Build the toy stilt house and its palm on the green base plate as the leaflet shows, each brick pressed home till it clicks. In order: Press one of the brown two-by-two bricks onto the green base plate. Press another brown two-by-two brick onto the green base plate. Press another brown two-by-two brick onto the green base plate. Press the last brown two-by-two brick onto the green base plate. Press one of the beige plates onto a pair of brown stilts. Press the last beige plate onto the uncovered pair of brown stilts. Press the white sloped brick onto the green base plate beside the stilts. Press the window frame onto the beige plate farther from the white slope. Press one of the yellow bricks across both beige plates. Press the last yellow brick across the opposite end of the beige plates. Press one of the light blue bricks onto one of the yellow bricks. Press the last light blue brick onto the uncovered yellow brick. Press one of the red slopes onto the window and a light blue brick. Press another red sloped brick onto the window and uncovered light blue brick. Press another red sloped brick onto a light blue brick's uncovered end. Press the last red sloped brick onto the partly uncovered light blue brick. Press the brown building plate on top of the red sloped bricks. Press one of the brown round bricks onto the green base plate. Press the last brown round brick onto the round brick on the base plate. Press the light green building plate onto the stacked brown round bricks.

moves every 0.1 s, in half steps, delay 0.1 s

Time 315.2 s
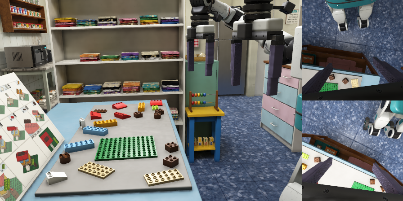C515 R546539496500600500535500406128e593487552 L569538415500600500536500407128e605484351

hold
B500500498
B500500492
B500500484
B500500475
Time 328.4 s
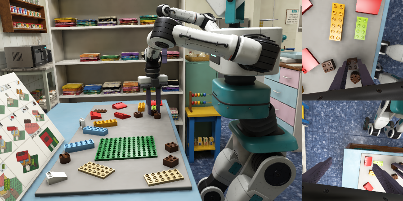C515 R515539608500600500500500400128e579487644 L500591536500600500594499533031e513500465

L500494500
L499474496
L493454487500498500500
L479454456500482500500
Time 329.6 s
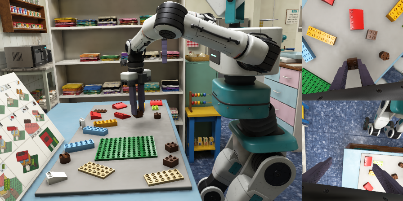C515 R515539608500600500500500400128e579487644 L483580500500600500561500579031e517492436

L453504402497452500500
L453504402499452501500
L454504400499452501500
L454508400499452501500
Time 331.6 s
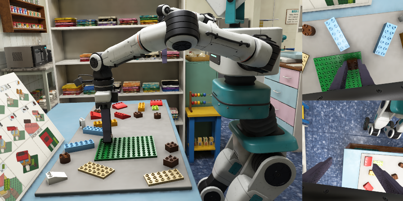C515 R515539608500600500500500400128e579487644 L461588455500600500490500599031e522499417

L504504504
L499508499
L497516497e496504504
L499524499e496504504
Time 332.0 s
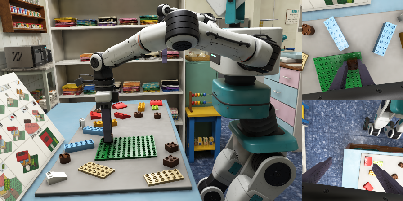C515 R515539608500600500500500400128e579487644 L462589456500600500490500599031e522499417

L499524499
hold
L499512499
L499504499
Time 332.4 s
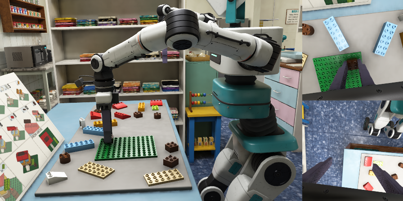C515 R516539608500600500500500400128e579487644 L462589456500600500490500599031e522499417

hold
L499502499
hold
hold
L499502499500500500517
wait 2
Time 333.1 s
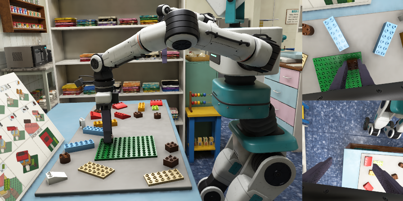C515 R515539608500600500500500400128e579487644 L462589456500600500490500599031e522499417

hold
hold
L500500500
L501486501
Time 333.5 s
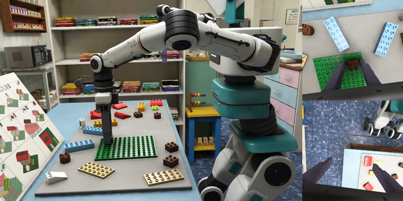C515 R515539608500600500500500400128e579487644 L462590456500600500490500599048e522499417

L501464504
L507452530500496500500
L518456566500490500500
L525468593500486500500
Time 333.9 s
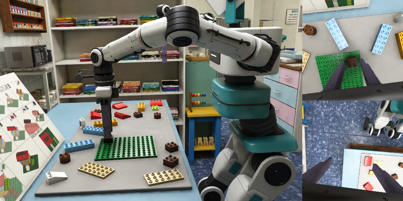C515 R515539608500600500500500400128e579487644 L462583458500600500489500599048e523496418

L527482603499484499500
L530494606499484499500e483480565
L530498606500484500500
L528498608501482501500
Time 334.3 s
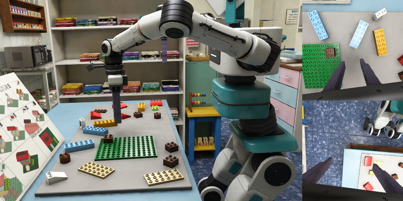C515 R515539608500600500500500400128e579487644 L468579480500600500477501597048e519491429

L528500608500482500500
L528504605500484500500
L530504606501484499500
L530504606503482500500
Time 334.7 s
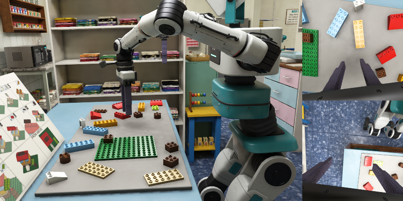C515 R515539608500600500500500400128e579487643 L474579503500600499465501594048e516489445

L528508605501484501500
L524514592501486501500
L520520571500488500500
L511518542
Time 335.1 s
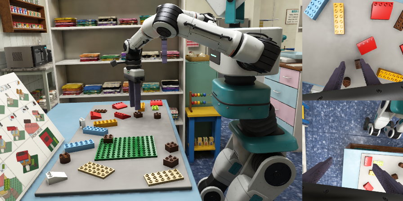C515 R515539608500600500500500400128e579487643 L480580523500600500455500589048e516491463

L503510517
hold
hold
L500500500
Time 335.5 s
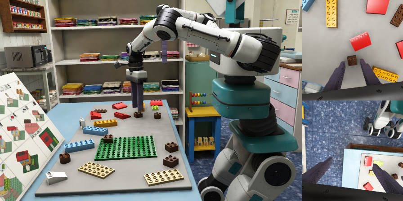C515 R515539608500600500500500400128e579487644 L482583531500600499451501587048e516494468

L500510500
L500528497
L500538497
L501532499e499508504
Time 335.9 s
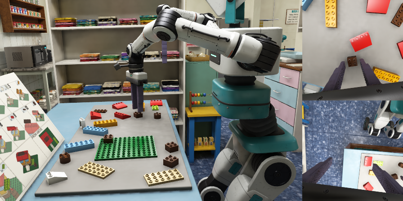C515 R515539608500600500500500400128e579487644 L482586530500600500451500587048e515495468

L500520500
L500508500
hold
hold
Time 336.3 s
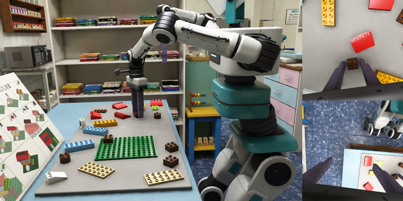C515 R515539608500600500500500400128e579487644 L482591530500600500451501587048e515497469

hold
L500500500501500501460
L500500500501500501460
L499500499500498500460
hold
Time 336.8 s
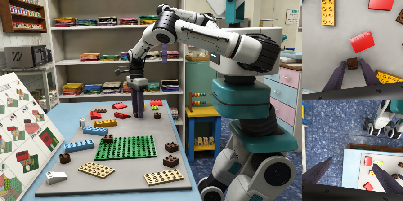C515 R515539608500600500500500400128e579487644 L482591530499600500451500587048e515496468

L500500500500500500460
L500500500500500500490
L500486497500500500490
L501466496500500500490
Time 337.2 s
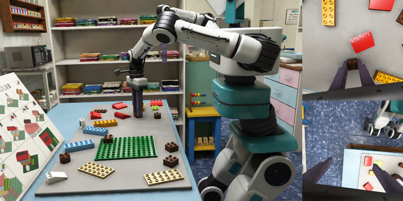C515 R515539608500600500500500400128e579487644 L482591530500600500451500587031e515496468

L499454476500504500500
L496458439499510499500
L494470409500514497500
L495482398501516499500
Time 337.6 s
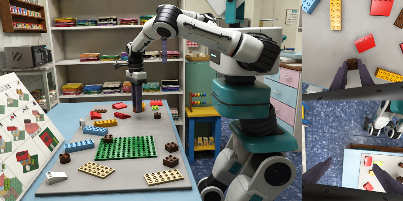C515 R515539608500600500500500400128e579487644 L482583524499600500454500589031e516491462

L495492395500518500500
L495500395499518499500
L495502395499516499500
L493504394499516499500
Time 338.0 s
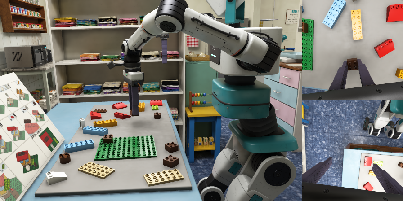C515 R515539608500600500500500400128e579487644 L480580501500600501466499594031e518488441

L493504394499518499500
L495506395499518499500e527502428
L495508398499518501500
L493510400499516501500e530522428
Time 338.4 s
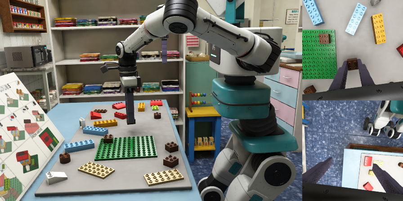C515 R515539608500600500500500400128e579487644 L479581478500600501478499598031e523488423

L496516411499514499500e526536435
L497522432499512499500
L497518460
L499508484
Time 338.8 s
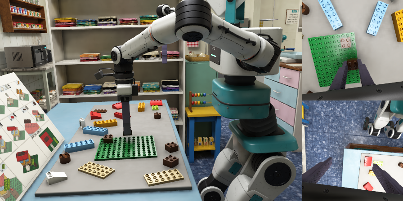C515 R515539607500600500500500400128e579487644 L478585459500600500489500599031e529494409

hold
hold
hold
L500512500
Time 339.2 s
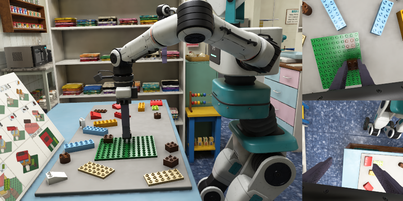C515 R515539608500600500500500400128e579487644 L478586457500600500490500599031e529495408

L499522501
L494516500
L492504500
L499502501
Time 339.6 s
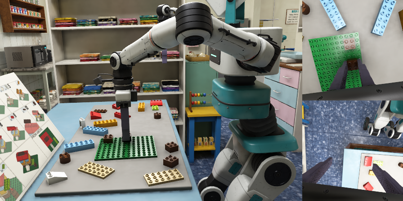C515 R515539608500600500500500400128e579487644 L477589457500600500490500599031e528496409

L504500501
L501500499
L496502496
L497504497
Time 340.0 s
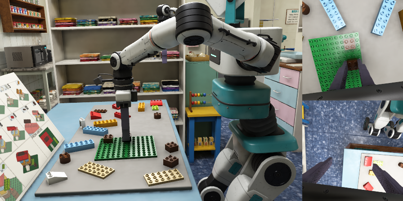C515 R515539608500600500500500400128e579487644 L477589457500600500490500599031e529496408

L500508500
L501518501
L501526501
L501524501
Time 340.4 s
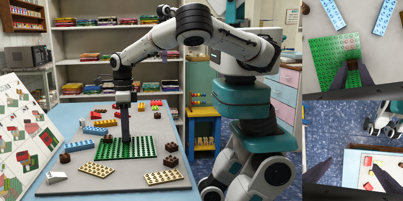C515 R515539608500600500500500400128e579487644 L477589457500600500490500599031e528496409

L501520501
L501514501
L501506501
L501504501
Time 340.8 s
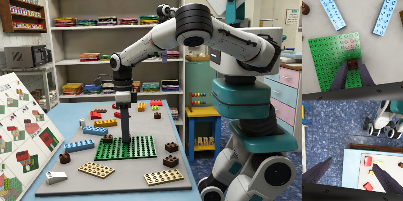C515 R515539608500600500500500400128e579487644 L477589457500600500490500599031e528496409

hold
L501504501
hold
L501504501501500499517
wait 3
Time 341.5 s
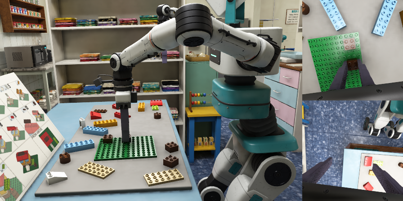C515 R515539608500600500500500400128e579487644 L477589457500600500490500599031e528496408

hold
hold
L500496500
L501480499
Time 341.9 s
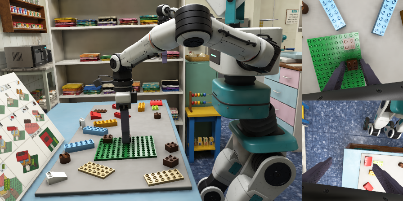C515 R515539608500600500500500400128e579487644 L477590457500600500490500599048e528497408

L506462497
L530456487500492500500
L558460476500484500500
L575472468500478500500e557502441
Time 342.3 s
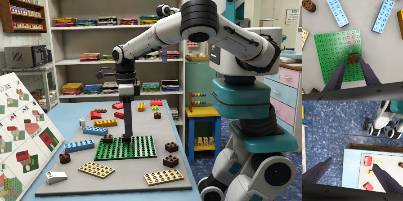C515 R515539608500600500500500400128e579487644 L482582455500600500486500599048e532494406

L582486463500474500500
L585496463499472499500e564522439
L586500462499472499500e565534444
L585506463500474497500
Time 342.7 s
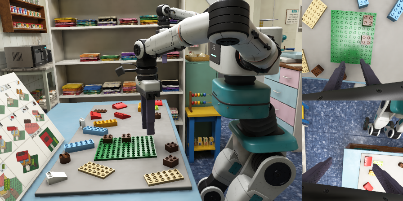C515 R515539608500600500500500400128e579487644 L500579448499600500467500594048e545496392

L579510466500476497500
L561516473500480497500
L540520483499486499500e533534479
L521516490
